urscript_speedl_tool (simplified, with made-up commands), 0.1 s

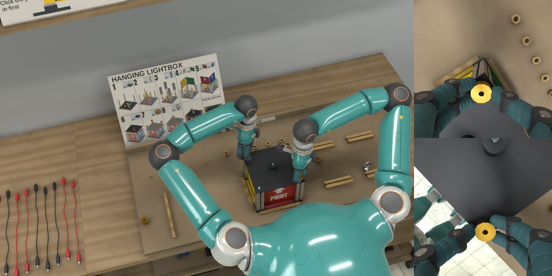R 198 1386 952, 0 100 1, 39 -1 92, 17, tips 0 -17 145, 12 17 147, -12 18 147. L 32 1387 1060, 0 100 0, 38 0 93, 16, tips 0 17 145, 12 -16 146, -12 -16 146. Base. Camera 1549, -6 77 63, 100 8 0

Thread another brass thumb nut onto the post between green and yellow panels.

right: speedl(in_tool([0.005, -0.002, 0.001, 0.05, 0.05, 2.11]), a=5)
right: rq_move(252)
right: set_thumb([0.000, 0.000, 0.000])
right: set_index([0.000, 0.012, -0.005])
right: set_middle([0.000, 0.000, 0.000])
left: speedl(in_tool([0.000, 0.000, 0.000, 0.00, -0.02, 2.03]), a=5)
left: rq_move(253)
left: set_thumb([0.000, 0.000, 0.000])
left: set_index([0.000, 0.000, 0.000])
left: set_middle([0.000, 0.000, 0.000])
set_base([0.000, 0.000, 0.00])
